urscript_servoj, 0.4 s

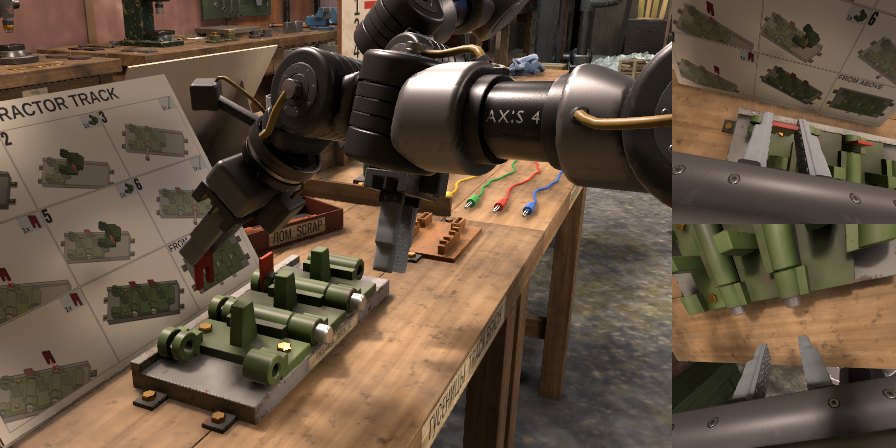R joints 34 28 -69 99 -57 -42 152, 404 -93 93, 15 32 -94, -37 -86 -35, 32. L joints 21 0 -44 77 2 -53 22, 591 -23 136, 61 -27 -74, -40 -92 0, 25. Torso joints 945. Base. Camera 427 618 380, 5 -94 -33, -100 -5 0
servoj([0.5891, 0.4889, -1.1980, 1.7214, -1.0001, -0.7392, 2.6540]) # right
rq_move(180) # right
servoj([0.3704, -0.0056, -0.7649, 1.3408, 0.0284, -0.9279, 0.3813]) # left
rq_move(197) # left
set_torso([0.945])
set_base([0.000, 0.000, 0.0000])

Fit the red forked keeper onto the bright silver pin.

servoj([0.4998, 0.7042, -1.1791, 1.9858, -1.0033, -0.7547, 2.7025]) # right
servoj([0.4044, -0.1111, -0.8697, 1.1425, 0.1472, -0.8282, 0.3780]) # left
rq_move(232) # left
set_base([0.000, 0.000, -0.0004])
